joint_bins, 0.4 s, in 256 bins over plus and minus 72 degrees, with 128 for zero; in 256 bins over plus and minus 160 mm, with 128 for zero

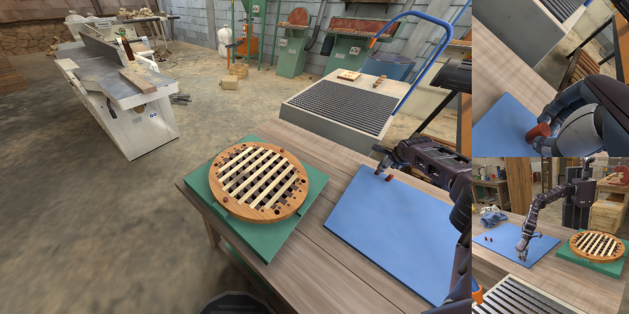R joints 84 57 -106 43 79 -42 41, 572 -562 45, 0 0 -100, 73 -69 0, 9, tips 13 27 104, 20 50 105, 5 47 105, -9 34 54, -18 33 49. Torso joints 592. Base. Camera 133 -2 537, 71 1 -70, 2 -100 0

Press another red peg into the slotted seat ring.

137 130 121 133 130 124 129 0 128 129 128 128 126 126 128 126 127 128 128 127 129 128 127 128 128 128 128
